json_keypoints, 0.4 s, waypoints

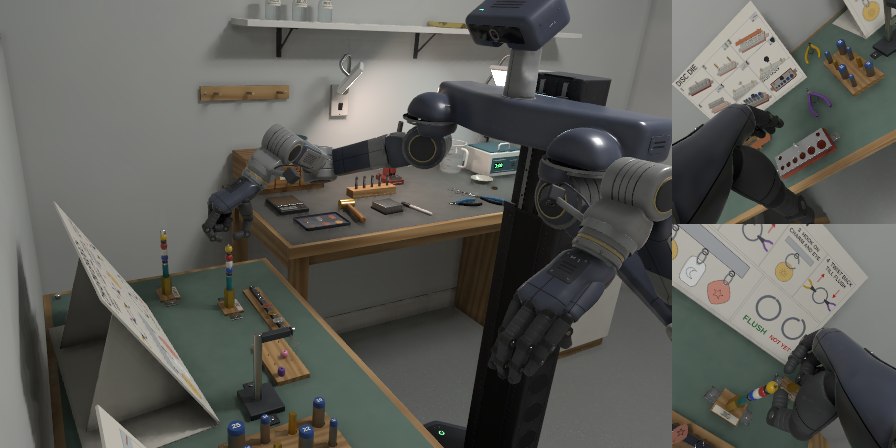R 575 -218 157, 10 -2 -99, 99 8 10, 11, tips 18 28 106, 18 65 108, 7 44 73, -10 39 63, -21 40 56. L 383 420 232, 0 0 -100, -100 0 0, 96, tips 15 12 123, 21 -106 124, 4 -106 125, -13 -107 122, -28 -104 102. Base. Camera 897 806 617, -46 -81 -36, -88 48 5
{"right": {"points": [563.1, -215.6, 276.8, 559.5, -219.7, 155.9, 590.2, -217.2, 158.8], "thumb": [17.9, 28.4, 105.9], "index": [17.7, 65.1, 107.8], "middle": [6.7, 43.8, 72.9], "ring": [-9.7, 38.7, 62.5], "little": [-21.5, 39.5, 55.9]}, "left": {"points": [383.0, 420.6, 352.4, 324.7, 420.4, 232.5, 440.7, 420.4, 232.3], "thumb": [15.1, 12.0, 123.1], "index": [21.1, -105.7, 124.2], "middle": [4.0, -106.2, 125.3], "ring": [-12.5, -106.9, 121.5], "little": [-28.1, -104.4, 102.2]}, "base": [0.0, 0.0, 0.000]}

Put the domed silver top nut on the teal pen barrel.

{"right": {"points": [574.3, -217.7, 316.9, 558.9, -219.6, 197.0, 589.5, -217.1, 196.9], "thumb": [17.9, 28.5, 106.4], "index": [17.6, 64.9, 107.7], "middle": [6.6, 44.0, 73.1], "ring": [-9.8, 38.9, 64.2], "little": [-21.3, 39.3, 58.4]}, "left": {"points": [383.1, 420.7, 352.1, 325.0, 420.6, 232.2, 441.0, 420.6, 232.0]}, "base": [0.1, 0.0, 0.000]}
